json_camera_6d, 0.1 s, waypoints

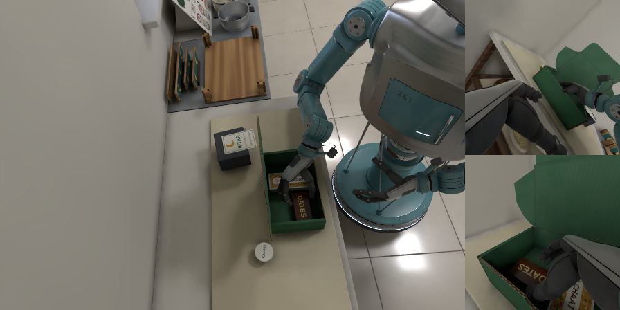R 212 134 986, 28 90 33, -95 30 0, 58, tips 15 10 124, 21 83 125, 4 83 125. L 417 67 975, -75 -43 50, 55 -83 10, 96, tips 15 12 123, 21 -106 124, 4 -106 125. Base. Camera 1001, -16 -49 -85
{"right": {"position": [0.212, 0.134, 0.986], "rotation": [0.099, 0.316, -0.944, -0.954, 0.301, 0.001], "gripper": 0.058, "thumb": [0.015, 0.010, 0.124], "index": [0.021, 0.083, 0.125], "middle": [0.004, 0.083, 0.125]}, "left": {"position": [0.417, 0.067, 0.975], "rotation": [-0.371, -0.347, -0.861, 0.547, -0.831, 0.099], "gripper": 0.096, "thumb": [0.015, 0.012, 0.123], "index": [0.021, -0.106, 0.124], "middle": [0.004, -0.106, 0.125]}, "base": [0.000, 0.000, 0.000]}

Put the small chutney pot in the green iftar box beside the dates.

{"right": {"position": [0.202, 0.115, 0.955], "rotation": [0.040, 0.314, -0.949, -0.970, 0.240, 0.039], "gripper": 0.058, "thumb": [0.015, 0.011, 0.124], "index": [0.021, 0.083, 0.125], "middle": [0.004, 0.083, 0.125]}, "left": {"position": [0.417, 0.067, 0.975], "rotation": [-0.371, -0.347, -0.861, 0.548, -0.831, 0.099], "gripper": 0.096, "thumb": [0.015, 0.012, 0.123], "index": [0.021, -0.106, 0.124], "middle": [0.004, -0.106, 0.125]}, "base": [0.000, 0.000, 0.000]}
